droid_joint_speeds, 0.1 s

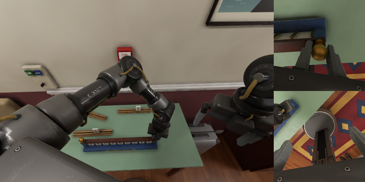R joints 141 23 -112 138 -54 30 -144, 363 -151 494, 0 0 -100, -18 -98 0, 110. L joints 88 -8 -131 94 -50 -5 -164, 436 9 124, 0 0 -100, 9 -100 0, 27. Torso joints 933. Head 20 45. Camera 146 28 812, 66 24 -71, 34 -94 0

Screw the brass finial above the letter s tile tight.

[-0.01, -0.01, 0.00, -0.01, 0.00, 0.00, -0.01, 0.00, 0.04, -0.01, -0.03, 0.03, 0.04, 0.02, -0.21, 0.66, 0.001, 0.00, 0.00]
